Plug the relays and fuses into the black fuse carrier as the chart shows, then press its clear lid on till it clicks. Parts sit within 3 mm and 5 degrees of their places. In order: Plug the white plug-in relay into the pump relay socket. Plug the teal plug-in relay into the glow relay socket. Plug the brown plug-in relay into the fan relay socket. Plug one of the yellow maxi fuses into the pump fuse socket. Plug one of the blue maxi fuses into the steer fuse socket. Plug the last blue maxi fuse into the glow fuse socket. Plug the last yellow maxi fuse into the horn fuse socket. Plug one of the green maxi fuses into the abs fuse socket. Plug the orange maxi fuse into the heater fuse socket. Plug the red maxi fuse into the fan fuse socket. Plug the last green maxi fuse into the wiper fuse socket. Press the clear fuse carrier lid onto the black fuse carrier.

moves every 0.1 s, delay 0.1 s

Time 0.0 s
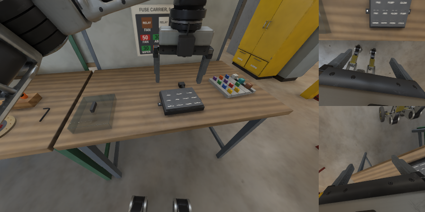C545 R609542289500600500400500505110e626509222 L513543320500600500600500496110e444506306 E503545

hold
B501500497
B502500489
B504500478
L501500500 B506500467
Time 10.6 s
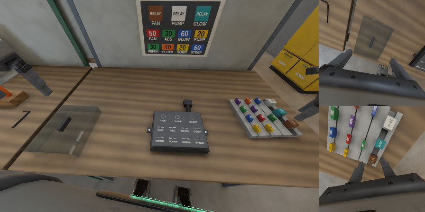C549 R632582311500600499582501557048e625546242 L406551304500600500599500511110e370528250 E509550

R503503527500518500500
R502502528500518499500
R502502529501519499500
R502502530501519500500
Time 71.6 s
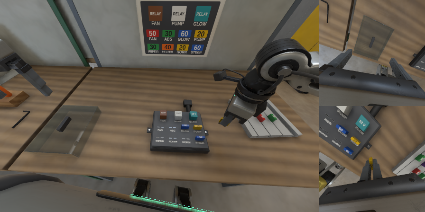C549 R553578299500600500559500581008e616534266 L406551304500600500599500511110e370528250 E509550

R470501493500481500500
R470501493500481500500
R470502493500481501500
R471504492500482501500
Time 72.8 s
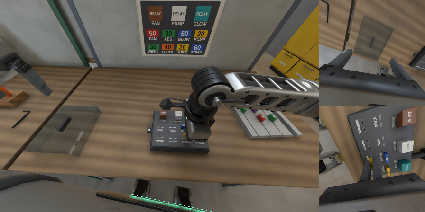C549 R523587291500600500504500600008e595541286 L406551304500600500599500511110e370528250 E509550

R500503500
R500506500
R501508500
R501509501
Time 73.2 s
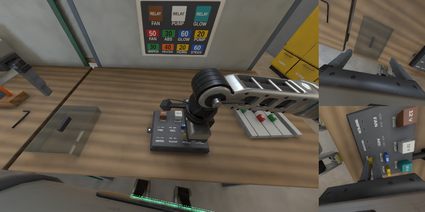C549 R523589291500600500504500600008e595542286 L406551304500600500599500511110e370528250 E509550

R500507500
R500504500
hold
hold
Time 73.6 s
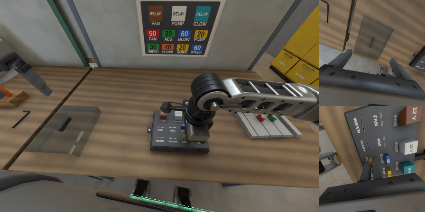C549 R524591291500600500504500600008e595543286 L406551304500600500599500511110e370528250 E509550

R500506500
R500510500
R500513500
R500512500
R500505500
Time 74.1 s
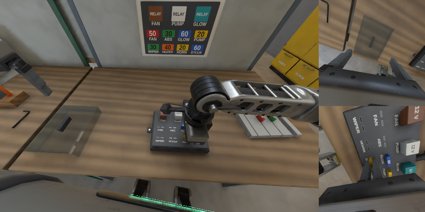C549 R524593291500600501504499600008e596544286 L406551304500600500599500511110e370528250 E509550

R500500500
R500498500
hold
hold
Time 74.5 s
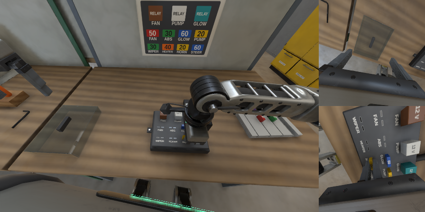C549 R524592291500600500504500600008e595544285 L406551304500600500599500511110e370528250 E509550

hold
R500498500500500500521
hold
hold
hold
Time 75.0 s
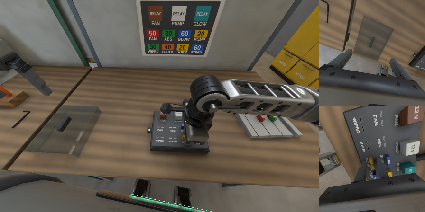C549 R524592291500600500504500600029e595544285 L406551304500600500599500511110e370528250 E509550

R501498501
R506485503500502500500
R513473506500505500500
R521475510500510500500
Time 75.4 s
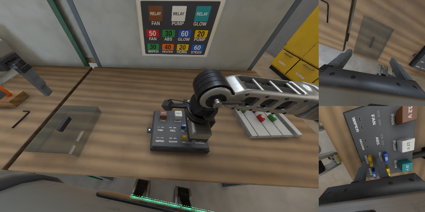C549 R525588292500600500506500600029e596542285 L406551304500600500599500511110e370528250 E509550

R527486514500516500500
R531494516500519500500
R531497516500520499500
R531498515500520499500
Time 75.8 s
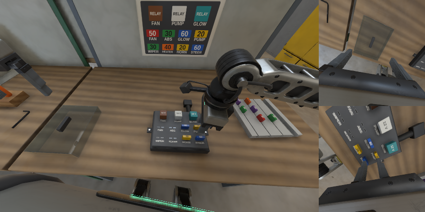C549 R537582298500600500529500596029e605538279 L406551304500600500599500511110e370528250 E509550

R531499515500520500500
R531500515500520500500
R530500516500519500500
R530500516500519500500
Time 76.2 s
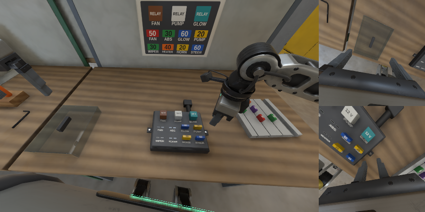C549 R550581304500600500556500583029e612537271 L406551304500600500599500511110e370528250 E509550

R531500515500519500500
R531500515500519500500
R530500516500520500500
R530500516500520499500
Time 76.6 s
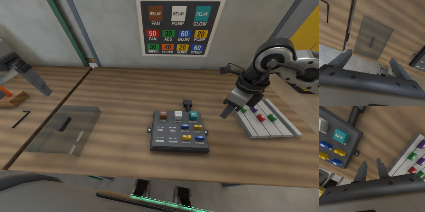C549 R563581311499600500577501563029e617536265 L406551304500600500599500511110e370528250 E509550

R531500515500519499500
R531500515500519500500
R530501515501519500500e505495492
R530501516501520500500
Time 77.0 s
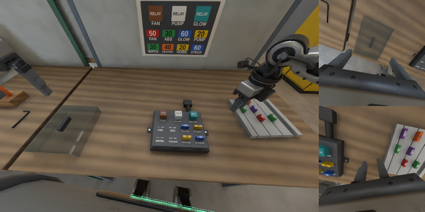C549 R576581318500600500592501538029e619536261 L406551304500600500599500511110e370528250 E509550

R531502516500520500500
R531505516500519500500
R530508515500518499500
R525514512500512499500
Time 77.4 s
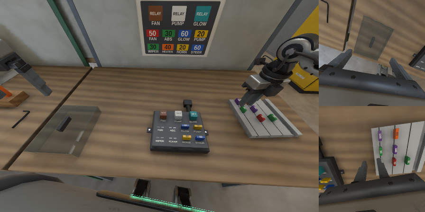C549 R590583324499600500599501511029e620535259 L406551304500600500599500511110e370528250 E509550

R518518509
R510513505
hold
R500500500
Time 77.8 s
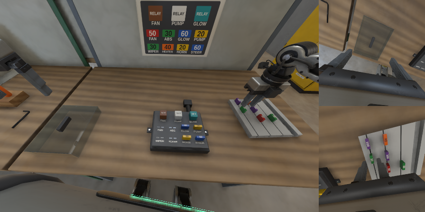C549 R596589328500600500600500503029e620536260 L406551304500600500599500511110e370528250 E509550

hold
R500502500
R500512500
R500521499
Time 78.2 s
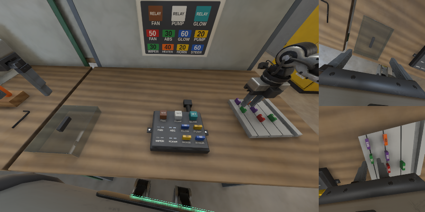C549 R596589328500600500600500503029e620537260 L406551304500600500599500511110e370528250 E509550

R500521499
R500515500
R499508500
hold
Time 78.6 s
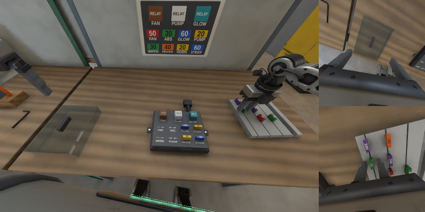C549 R596597327500600500600500503029e620539259 L406551304500600500599500511110e370528250 E509550

R500500500
R500500500500500500471
hold
hold
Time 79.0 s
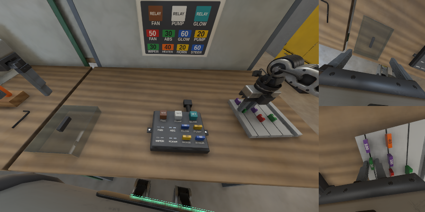C549 R596597327500600500600500503008e620540259 L406551304500600500599500511110e370528250 E509550

hold
R500497500
R500484500
R497470500
R487463496500495500500
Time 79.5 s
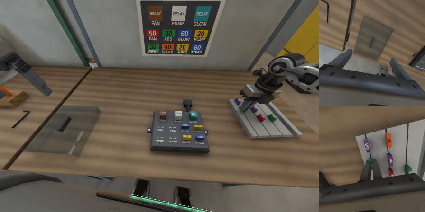C549 R596595327500600500600500503008e620539259 L406551304500600500599500511110e370528250 E509550

R476465493500490500500
R470474491500485500500
R467484490500483500500
R465492489499481500500
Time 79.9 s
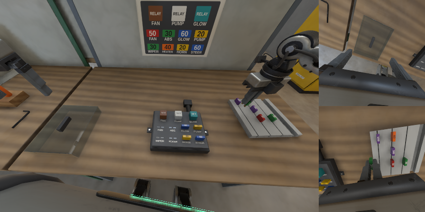C549 R587581325500600500599500516008e620535261 L406551304500600500599500511110e371528250 E509550

R465496490499481500500
R465499490500481500500
R465500490500481501500
R465501489500481501500
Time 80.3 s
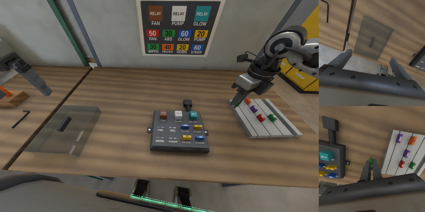C549 R572578321501600500590499543008e617535265 L406551304500600500599500511110e370528250 E509550

R465501490499481500500e491497514
R465500490500481500500e488498516
R465499490500481500500e486501517
R465500489500481500500e484502518
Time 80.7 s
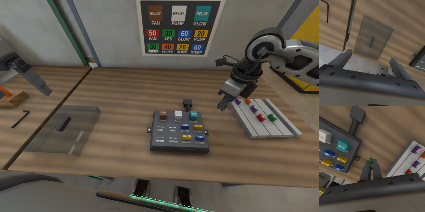C549 R557578316500600500574500567008e613534271 L406550304500600500599500511110e371528250 E509550

R465501490500481500500e484500518
R466500490500481501500e483501517
R466500490499481501500
R465500490500481500500
